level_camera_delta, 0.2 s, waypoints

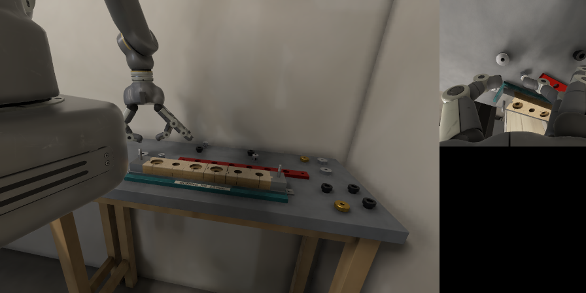R -211 203 596, 5 100 -2, 96 -4 28, 38, tips 0 -32 158, 30 123 159, 0 29 160, -30 122 159. Base. Camera 268, 2 33 94, 100 -5 0

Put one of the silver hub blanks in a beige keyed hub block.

R475512515502487501501t500501500i500502498m500501500r500503497 B500500500
